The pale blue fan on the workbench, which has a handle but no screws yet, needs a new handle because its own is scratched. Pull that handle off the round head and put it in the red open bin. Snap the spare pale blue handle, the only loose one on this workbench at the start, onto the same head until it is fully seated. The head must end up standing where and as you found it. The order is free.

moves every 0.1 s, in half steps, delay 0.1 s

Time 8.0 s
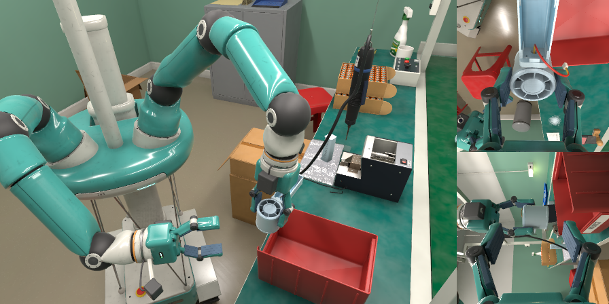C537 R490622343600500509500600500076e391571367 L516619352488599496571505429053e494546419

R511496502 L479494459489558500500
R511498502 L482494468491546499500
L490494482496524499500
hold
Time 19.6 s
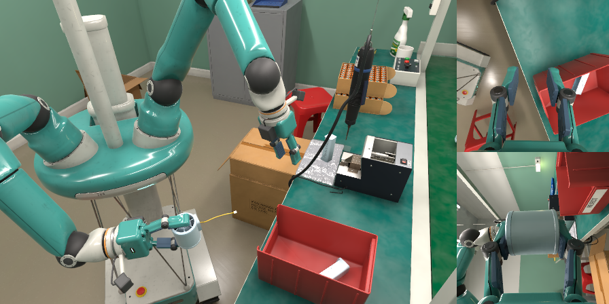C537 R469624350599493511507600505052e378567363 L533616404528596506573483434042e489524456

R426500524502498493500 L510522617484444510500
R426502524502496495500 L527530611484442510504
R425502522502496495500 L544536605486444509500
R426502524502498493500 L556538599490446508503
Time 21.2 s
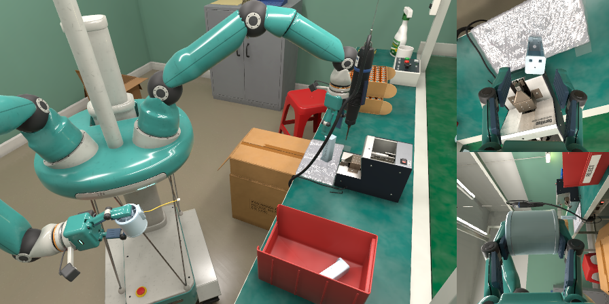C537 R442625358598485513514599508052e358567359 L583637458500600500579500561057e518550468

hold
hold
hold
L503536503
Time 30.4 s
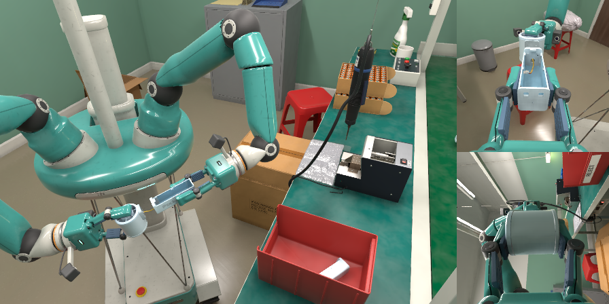C537 R442625358598485513514599508052e358567359 L467619371412517456455500589029e507547434

L490478482501498502500
L494476483
L496480489
L494498500
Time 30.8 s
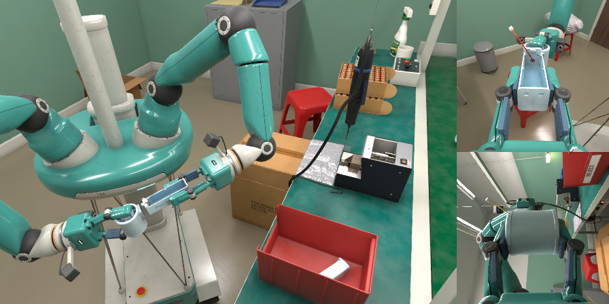C537 R442625358598485513514599508052e358567359 L466615367412517455454499589029e505545433

L490518508498500501500
L491522510
L493514509
L496506506
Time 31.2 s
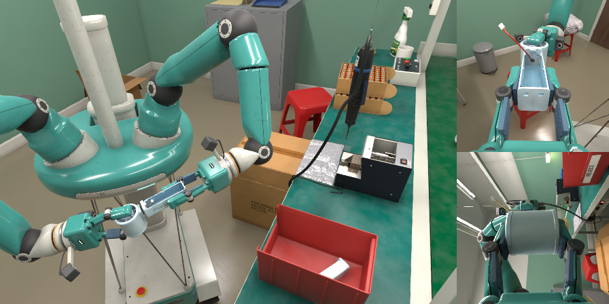C537 R442625358598485513514599508052e358567359 L464619369412516455454500589029e506547432

L497502503
hold
hold
hold
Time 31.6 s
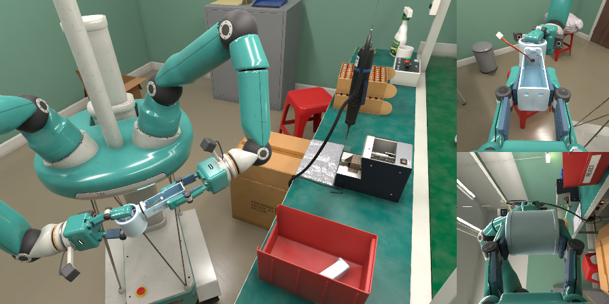C537 R442625358598485513514599508052e358567359 L463619369412516455454500589029e506548432

hold
L497498499500502500500
L492498496
L490500495
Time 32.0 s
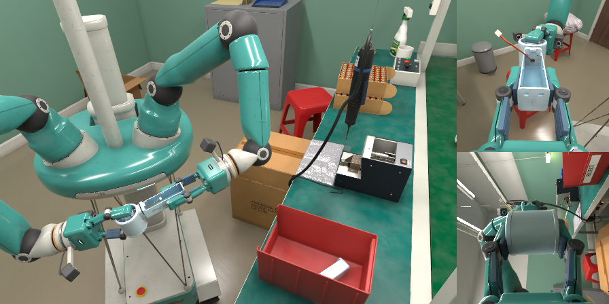C537 R442625358598485513514599508052e358567359 L462619368412516456455500589029e506548431

L485500495
L483500493
L481500494
L481502494
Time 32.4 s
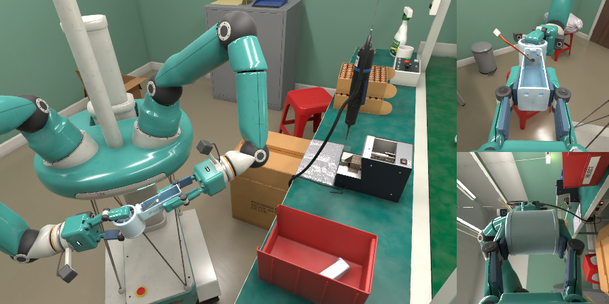C537 R440625357598485512514599508052e357567359 L461620367412516455455500589029e505548430

R510496509500498500500
hold
hold
L497496503500500500500
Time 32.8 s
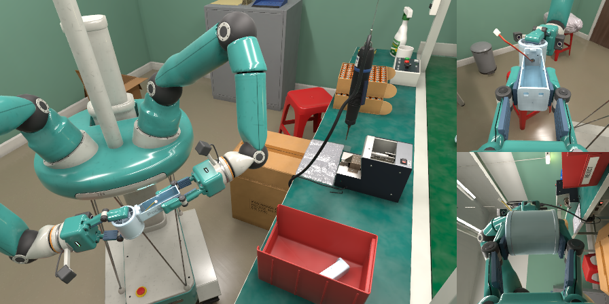C537 R440625357598485512514599508052e357567359 L461620367412516456455500589029e505548430

L506496506
L509496507
L506496506
L503496503
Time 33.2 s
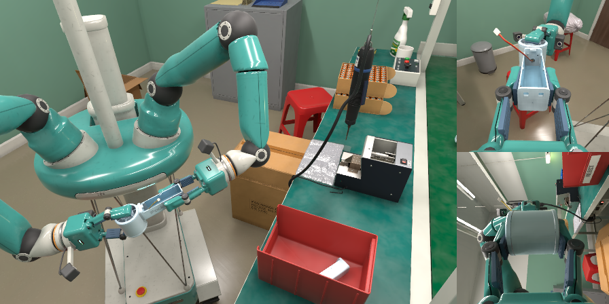C537 R442625358598485513514599508052e359567359 L462619368412517455455500589029e506548431

hold
hold
L501496502500500500524
hold
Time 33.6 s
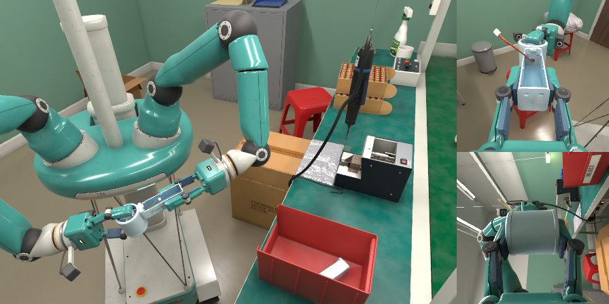C537 R442625358598485513514599508052e359567359 L462619368412517455455500589029e506548431

hold
L501498502
hold
hold
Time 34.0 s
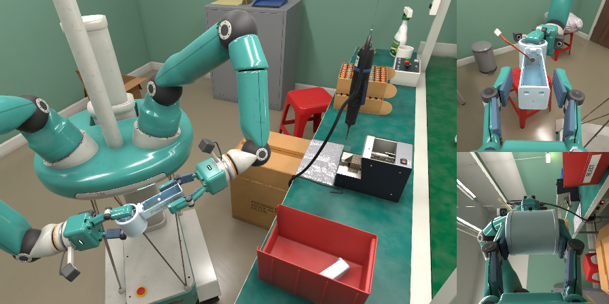C537 R442625358598485513514599508052e358567359 L463619369412517455455500589053e506548431

L514492510
L542482521
L555472529495502493500
L549464529485506482500
